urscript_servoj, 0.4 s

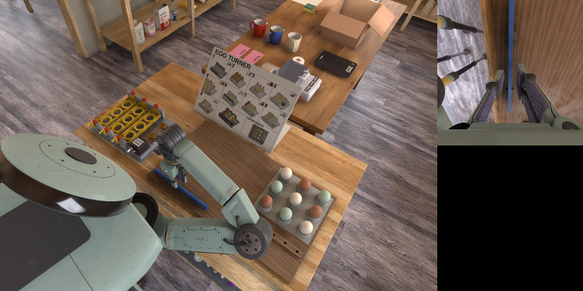R joints 59 105 -45 141 -44 103 -6, 422 67 75, 0 0 -100, 98 19 0, 23. Torso joints 539. Base. Camera 144 -388 985, 44 41 -80, 73 -68 4
servoj([1.0271, 1.8331, -0.7809, 2.4691, -0.7743, 1.7951, -0.1116])
rq_move(206)
set_torso([0.539])
set_base([0.000, 0.000, 0.0000])

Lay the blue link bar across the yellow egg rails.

servoj([1.0270, 1.8447, -0.7652, 2.4505, -0.7577, 1.8048, -0.1161])
set_torso([0.523])
